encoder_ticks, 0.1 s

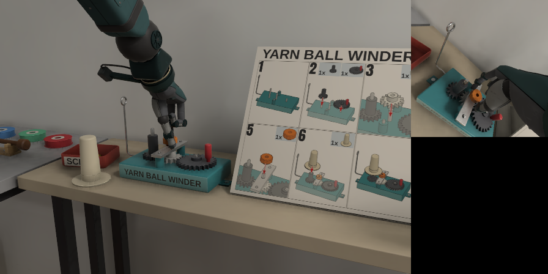R joints 13 30 102 11 0, 652 -126 823, 0 0 -100, 97 -23 0, 12, tips -1 28 125, 31 66 125, 7 45 70. Torso joints 479. Base. Camera -150 -388 1062, 94 22 -27, 22 -97 -2
2201,2394,3207,2170,2046,12,-1,28,125,31,66,125,7,45,70,479,0,0,2048

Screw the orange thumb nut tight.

2201,2394,3206,2170,2046,0,2,39,124,28,56,123,7,45,69,479,0,0,2048
